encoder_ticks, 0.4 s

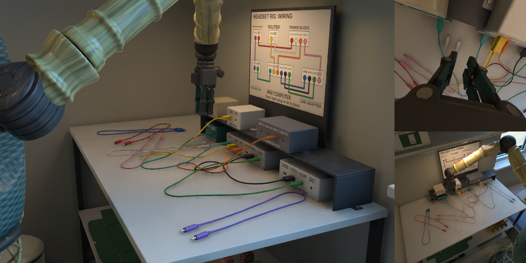R joints 135 29 23 90 -42 -60 66, 813 -314 153, -3 3 -100, -70 -72 0, 25. Torso joints 559. Camera -560 -874 464, 89 38 -26, 39 -92 -1
3587,2382,2307,3074,1575,1369,2802,25,559

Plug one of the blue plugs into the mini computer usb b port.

3525,2311,2369,3015,1632,1350,2823,80,559
